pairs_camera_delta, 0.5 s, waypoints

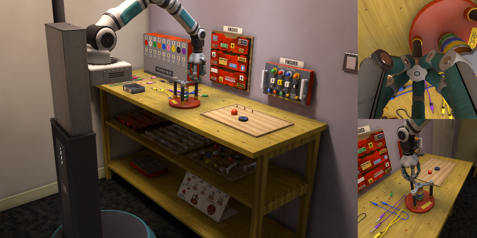R 103 -239 2231, -1 94 35, -84 -20 51, 22, tips 0 -19 146, 18 -7 147, 11 15 146, -10 17 147, -18 -5 147. Base. Camera 704, 1 -94 -35

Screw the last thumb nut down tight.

position x=+0 y=+0 z=+0 rotation rx=-0.8 ry=+56.9 rz=+20.9 grip=-15 thumb thumb_x=+0 thumb_y=+11 thumb_z=-6 index index_x=-16 index_y=+6 index_z=-9 middle middle_x=-10 middle_y=-13 middle_z=-9 ring ring_x=+10 ring_y=-16 ring_z=-10 little little_x=+16 little_y=+4 little_z=-8 | base forward=+0 left=+0 turn_left=+0.0
